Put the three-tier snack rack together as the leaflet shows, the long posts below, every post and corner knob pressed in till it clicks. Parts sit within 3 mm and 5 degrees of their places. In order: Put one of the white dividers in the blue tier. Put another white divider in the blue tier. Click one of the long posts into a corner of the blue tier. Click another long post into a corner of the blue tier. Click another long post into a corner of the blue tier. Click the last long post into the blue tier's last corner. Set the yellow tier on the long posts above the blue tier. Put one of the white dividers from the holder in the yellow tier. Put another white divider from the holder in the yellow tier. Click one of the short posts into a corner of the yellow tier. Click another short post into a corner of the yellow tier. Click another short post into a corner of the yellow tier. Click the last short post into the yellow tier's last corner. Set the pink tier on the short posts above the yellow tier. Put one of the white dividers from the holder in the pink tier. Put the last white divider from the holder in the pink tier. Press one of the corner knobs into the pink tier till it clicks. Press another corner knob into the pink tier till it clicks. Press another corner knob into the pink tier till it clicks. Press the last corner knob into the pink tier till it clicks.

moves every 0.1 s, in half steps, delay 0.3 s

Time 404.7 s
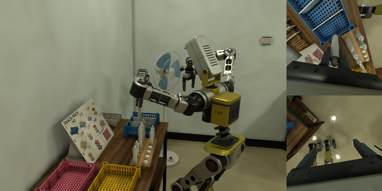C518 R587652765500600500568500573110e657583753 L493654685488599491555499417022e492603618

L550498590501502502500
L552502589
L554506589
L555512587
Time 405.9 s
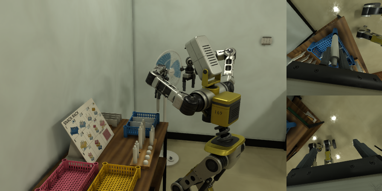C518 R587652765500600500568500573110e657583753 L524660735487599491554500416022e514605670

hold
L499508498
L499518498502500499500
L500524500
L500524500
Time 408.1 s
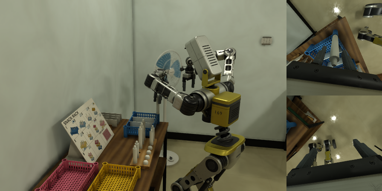C518 R587652765500600500568500573110e657584753 L524667735488599492554500416046e512609669

L464434444505500491500
L455458423507500489500
L461472414505500491500
L469486408505498491500
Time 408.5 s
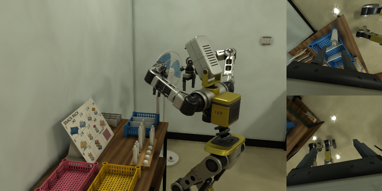C518 R587652765500600500568500573110e657584753 L520651729491599495554500416046e509600661

L472496405505498491500
L472504403504498489500
L475508403504498489500e468516391
L475508403504500489500e478520390
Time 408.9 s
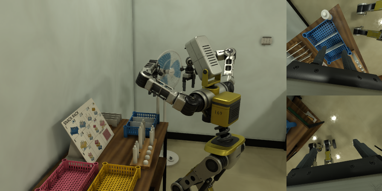C518 R587652765500600500568500573110e657584753 L512647709498600500555501416046e497600639

L475506403505500491500e485528390
L475508403505498491500e494534388
L475510403504498489500e504536391
L476516404504500489500
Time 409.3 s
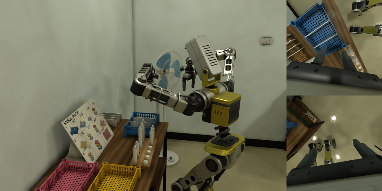C518 R587652765500600500568500573110e657583753 L506648687505600505555501417046e491605614

L476520404505500491500
L479526405505500491500
L479530408505498491500
L479534408504498489500
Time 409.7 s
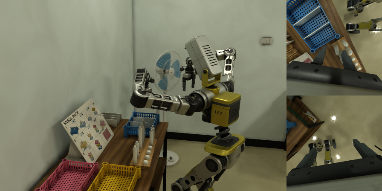C518 R587652765500600500568500573110e657583753 L501651666513599510556501417046e494615590

L480538409504500489500
L483540410505500491500
L484540418505498491500
L491524449
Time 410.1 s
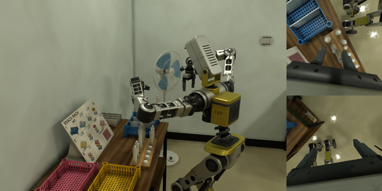C518 R587652765500600500568500573110e657583753 L496659645521597514556500417046e503626570

hold
hold
L500500503
hold
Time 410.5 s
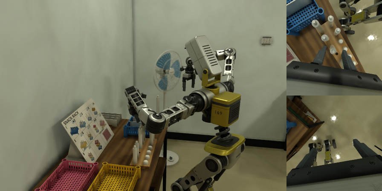C518 R587652765500600500568500573110e657583753 L494664633525595517557500418046e511632562

hold
L500532500
L500566500500502500500
L500578500
L500572500
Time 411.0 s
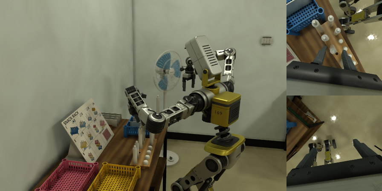C518 R587652765500600500568500573110e657583753 L494665634524596517557500418046e512632562

L500548500
L499522498
hold
hold
